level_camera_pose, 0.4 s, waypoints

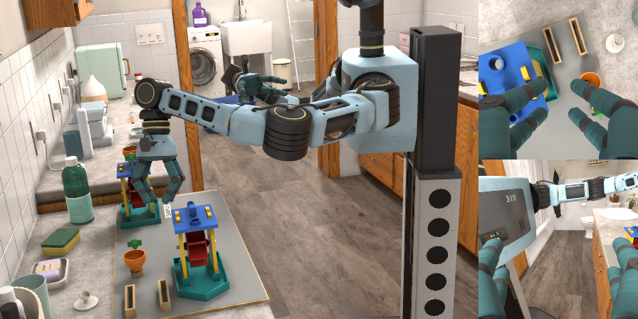R 45 336 1549, 40 7 -91, -92 7 -39, 112, tips 19 -66 131, 19 66 131, -19 66 131, -19 -66 131. L -208 443 1070, -4 95 -31, -99 1 14, 24, tips 19 20 131, 19 -20 131, -19 -20 131, -19 20 131. Camera 644, -2 33 94, 100 8 0
R511584637540507409408507461112t500500500i500500500m500500500r500500500 L448611517496595469401501514024t500500500i500500500m500500500r500500500

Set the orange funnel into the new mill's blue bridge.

L432627523467575442413500549024m500501500
